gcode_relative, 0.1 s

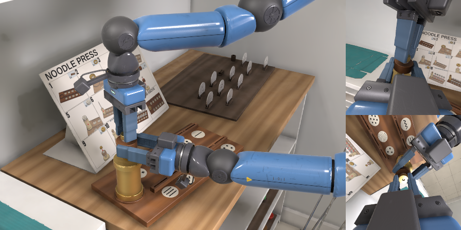R 614 142 200, 0 0 -100, -73 68 0, 25. L 612 141 166, 99 -14 2, -14 -99 0, 47. Base. Camera 384 842 670, 15 -85 -50, -98 -18 1

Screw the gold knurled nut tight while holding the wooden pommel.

T1 G91 G1 X0.0 Y0.0 Z0.0 A0.0 B0.0 C0.0 S40.0
T2 G91 G1 X0.0 Y0.0 Z0.0 A0.0 B0.0 C0.0 S29.9
